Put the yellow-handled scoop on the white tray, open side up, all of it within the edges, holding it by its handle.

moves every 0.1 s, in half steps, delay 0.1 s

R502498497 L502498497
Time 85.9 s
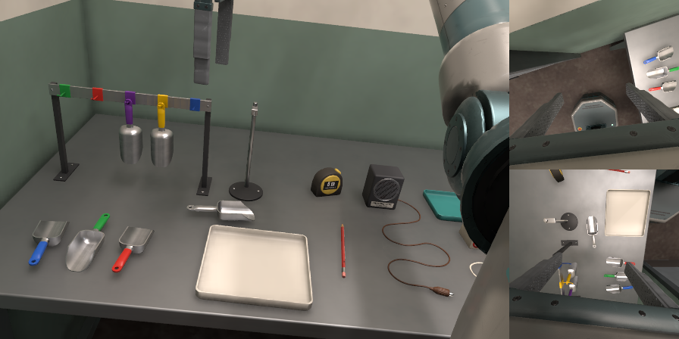C529 R487558438500600500482500402128e572491433 L409562329500600500518500598128e449511254

R498502499500494500500
R490506503500482500478
R477516507500464500500
R463524509500446500475
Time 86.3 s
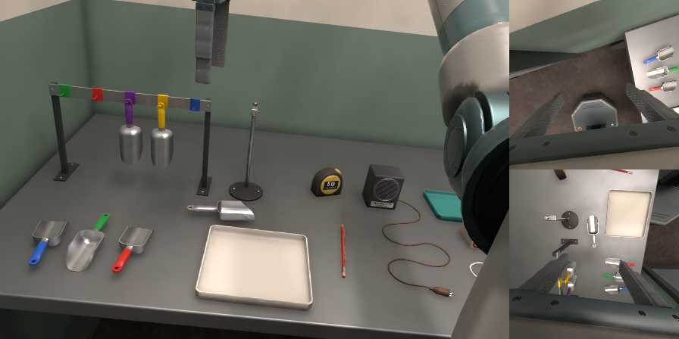C529 R486559438500600500488500401106e572491433 L409562328500600500518500598128e449511254

R450534511500430500500
R440540511502420501476
R434542512502414501500
R433544511500412503485
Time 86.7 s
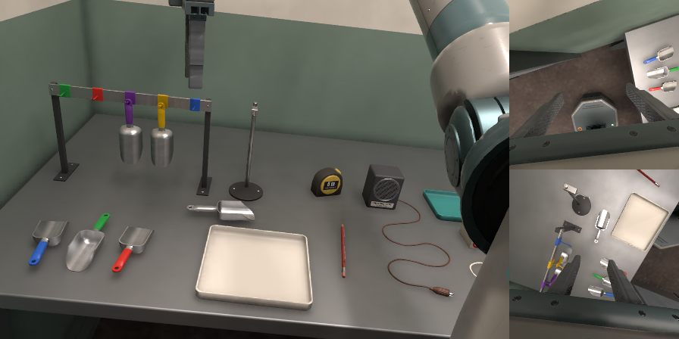C529 R477565440501600500529500404056e563493434 L409562329500600500518500598128e449511254

R434542509500412503500
R437542509500412503500
R443540511500410503500
R450540514500410503500
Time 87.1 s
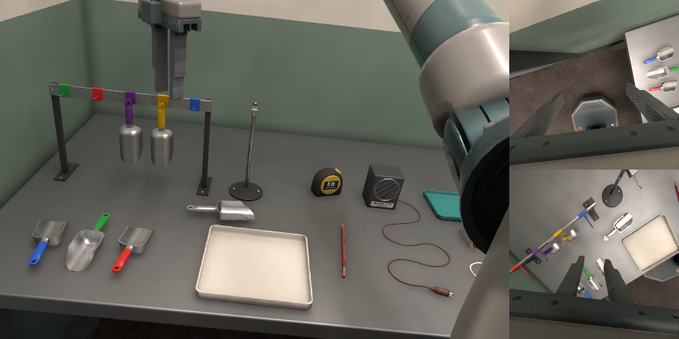C529 R465573443501600500574499433040e551496434 L409562329500600500518500598128e449511254

R461536517502414501500
R472534519502418501500
R484526518502432501500
R494518513500450503500
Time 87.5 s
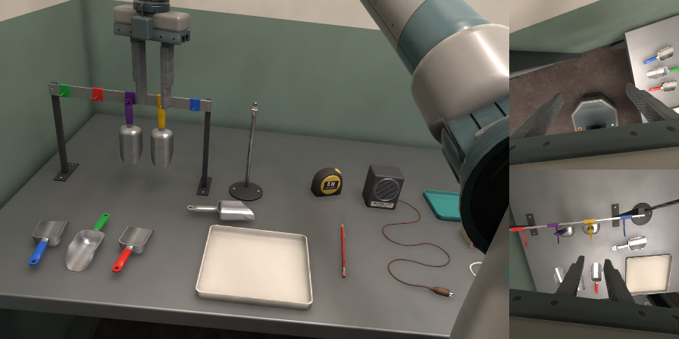C529 R458580446501600500598499478040e542500433 L409562329500600500518500598128e449511254

R500508510500470503500
hold
hold
hold
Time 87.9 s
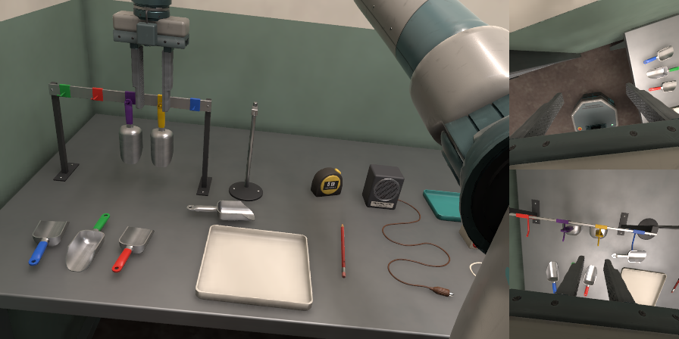C529 R458582448500600500600500496040e542502434 L409562329500600500518500598128e449511254

hold
R502496497500500500500
R501498498
R503504505
R505514517
R505526532500498500500
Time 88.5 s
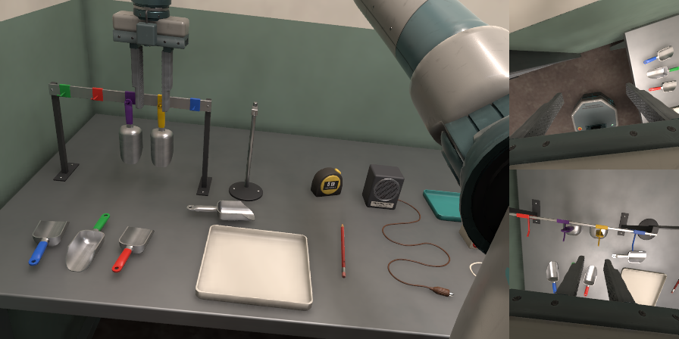C529 R458582448500600500600500496040e542502434 L409562328500600500518500598128e449511254

R505536545
R507542549
R508538547
R507530536
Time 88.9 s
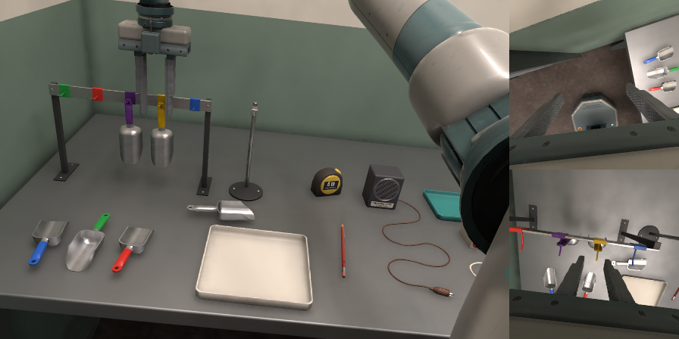C529 R458588455500600499600500497040e540506435 L409562329500600500518500598128e449511254

R506518525
R503508512
R503502505
hold
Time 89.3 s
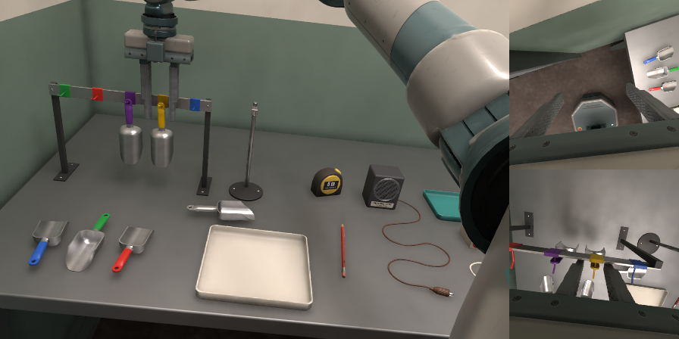C529 R459593461500600499600500497040e539509436 L409562329500600500518500598128e449511254

R502498497502500501460
hold
hold
hold
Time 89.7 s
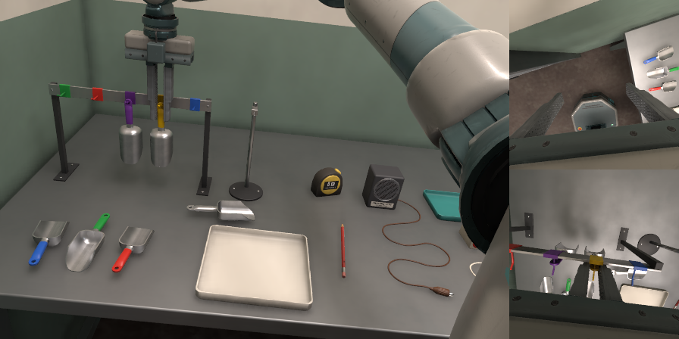C529 R459593461500600500600500497015e540509436 L409562328500600500518500598128e449511254

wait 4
R502494497
R504494495
hold
hold
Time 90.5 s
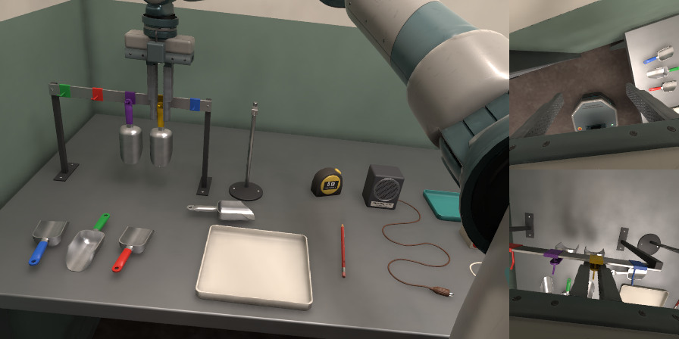C529 R459593461500600500600500497015e540509436 L409562329500600500518500598128e449511254

hold
R504494495
R502492494
R503492490
R501492486
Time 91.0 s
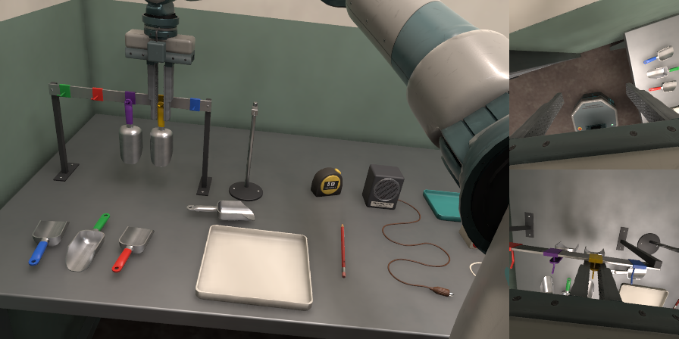C529 R459593460500600500600500497015e540509436 L409562329500600500518500598128e449511254

R502492481
R501488476
R503484474
R502480471501500498500
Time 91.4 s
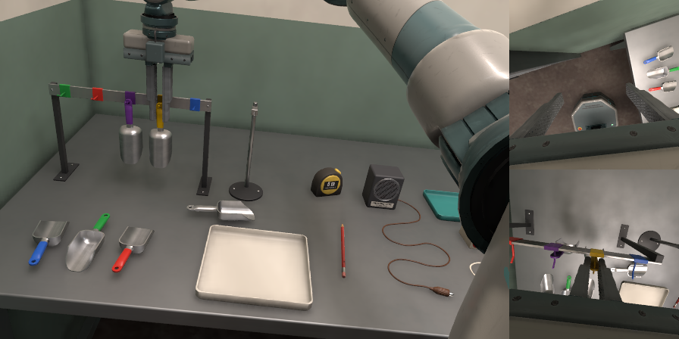C529 R459592458500600500600500497015e541508436 L409562329500600500518500598128e449511254

R504482470506500499500
R505486468511500499500
R516494464524500499500
R525504461534498499500
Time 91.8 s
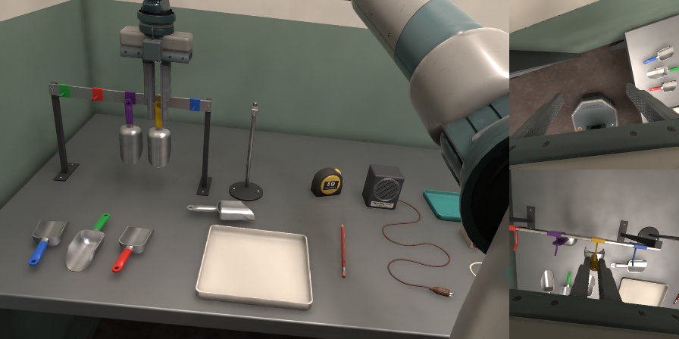C529 R459590453500600504600500497015e542506436 L409562328500600500518500598128e449511254

R531510461538492500500
R534512463537484499500
R532512469530474501500
R528512474526464503500
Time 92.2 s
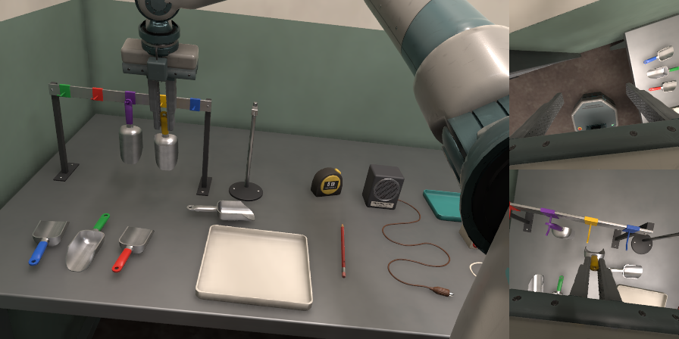C529 R464592447499596527600500503015e546501435 L409562328500600500518500598128e449511254

R526510480520460503500
R523508480520456503500
R522508482518456504500
R522508479516456505500
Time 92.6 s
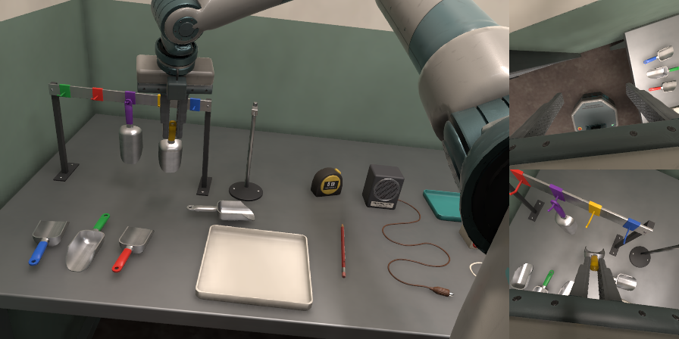C529 R468594444489592538596500527015e553502437 L409562329500600500518500598128e449511254

R521508481515456507500
R522506479517456508500
R522506479517456508500
R522506479514458508500e577600523
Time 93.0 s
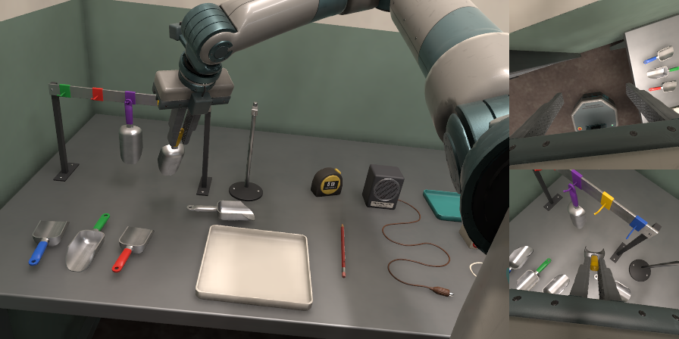C529 R472596440474587542586500552015e564509440 L409562328500600500518500598128e449511254

R516506482511464509500e573618520
R510504485508472506500e551598513
R506502487506478505500e528510500
R509500489506482505500e520444491
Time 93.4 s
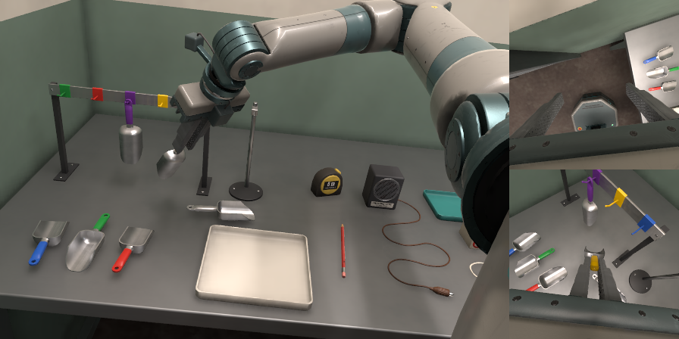C529 R474597438462583540573500568015e577528443 L410562329500600500518500598128e449511254

R513498490506482505500e521422486
R517502485507476508500e529426482
R522504482508466509500e537426479
R525506479508458512500e544428474
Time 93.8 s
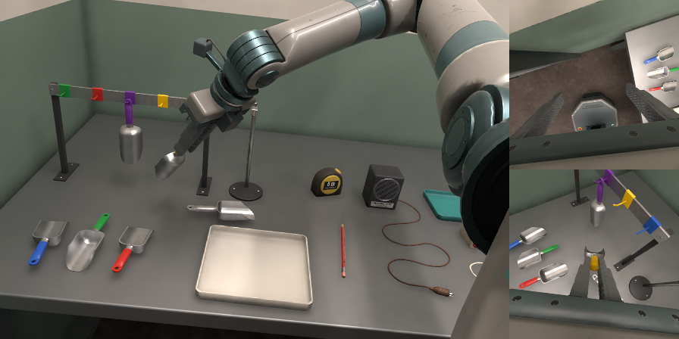C529 R475598436454580538563500577015e580517441 L409562328500600500518500598128e449511254

R526506474507454513500e550438473
R527506473506454512500e548456475
R528506471506454512500e551468477
R529506470504456514500e552482480
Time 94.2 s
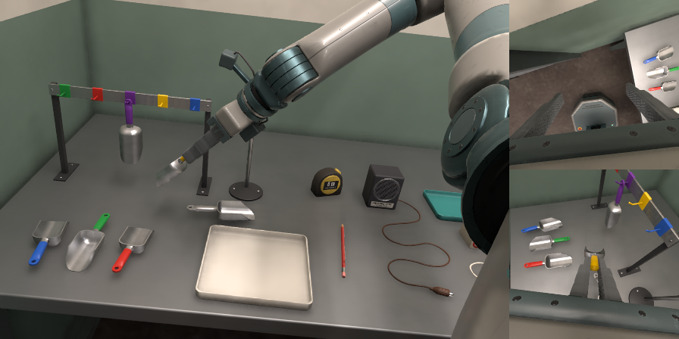C529 R479599432439574527540500592015e589506437 L409562329500600500518500598128e449511255

R529508470503456515500
R530508468503456515500
R533508468503454515500
R536508467502454517500
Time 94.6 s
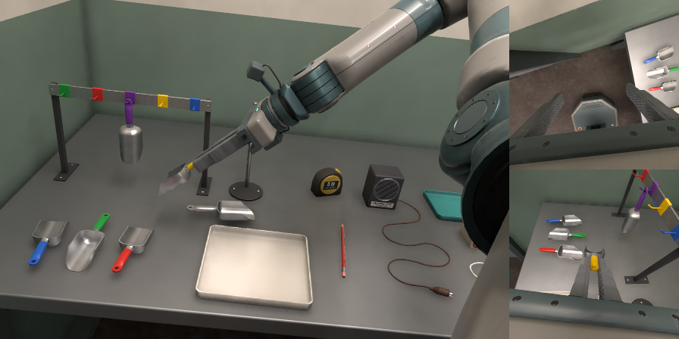C529 R484601427427568511515500599015e599504433 L409562328500600500518500598128e449511254

R537510466500454516500
R539510464499456517500
R543510462498456516500
R545510462496456518500
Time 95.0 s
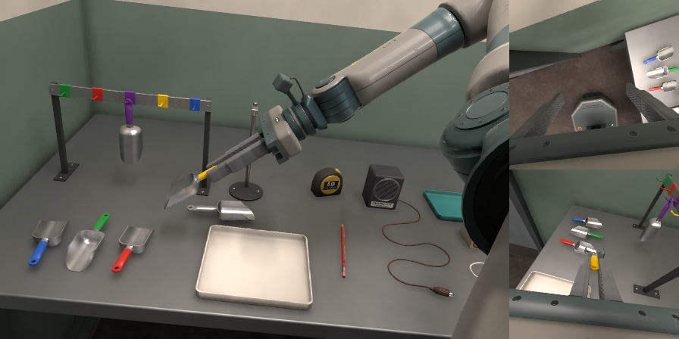C529 R490603422420560490487500599015e611510431 L409562328500600500518500598128e449511255

R548510462496456518500
R554512458494458521500
R560516453491462521500
R577522448489472524500
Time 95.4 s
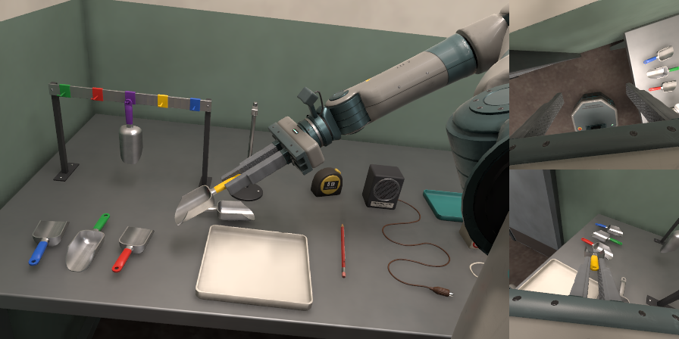C529 R499605415420550467462500593015e621521428 L409562328500600500518500598128e449511255

R589528443487484526500e572570460
R592536445489494524500e577570451
R585542448491498518500e563554456
R563544463
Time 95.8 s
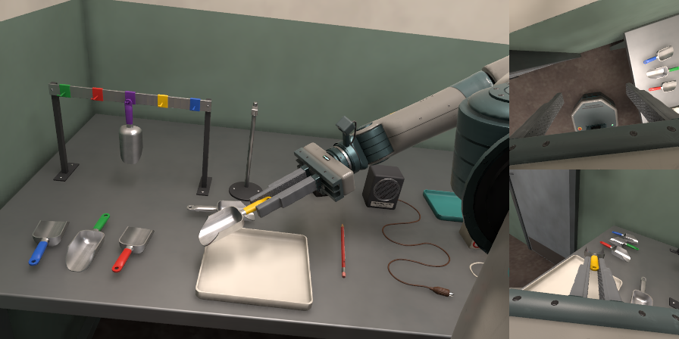C529 R513611406417535457454500589015e634533422 L410562329500600500518500598128e449511255

R539538477498500503500
R516524490
R507512495
hold
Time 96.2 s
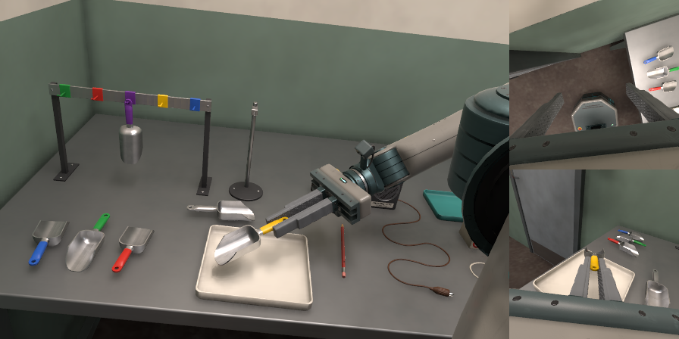C529 R520617402416532456454500589015e639539418 L409562328500600500518500598128e449512255

hold
hold
R503510500
R503526502
R503540502
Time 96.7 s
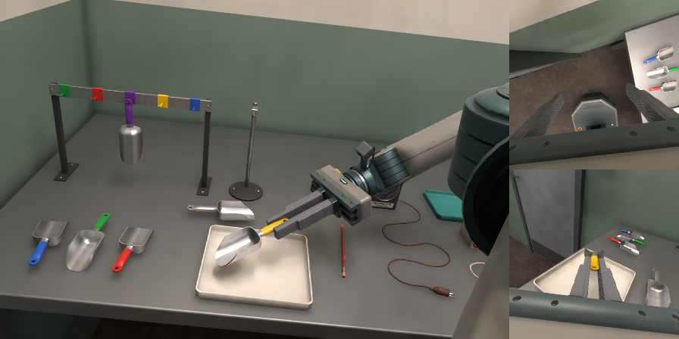C529 R520618402416532456454500589015e639539418 L409562328500600500518500598128e449511255

R502544501
R504540501
R507534501
R512530502
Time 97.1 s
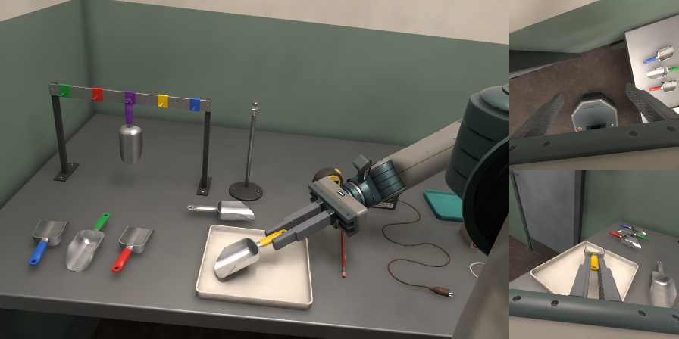C529 R520625403416532456454500589015e637545419 L409562329500600500518500598128e449511255

R512530502
R510530503
R506526502
R504518501
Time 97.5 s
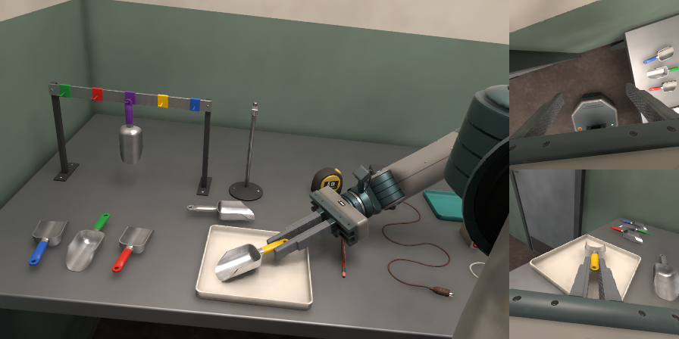C529 R522631404416531456454500589015e637549419 L409562328500600500518500598128e449511255

R503508500502500497500
hold
R502498497501500498500
hold
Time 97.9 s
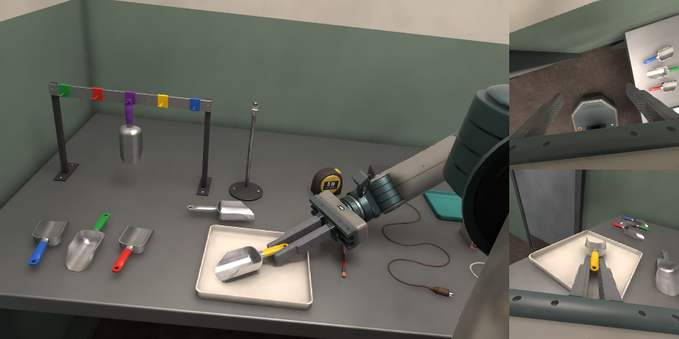C529 R522633404416533456454500589015e636550419 L409562328500600500518500598128e449511255

R502498497499500502525
hold
hold
hold
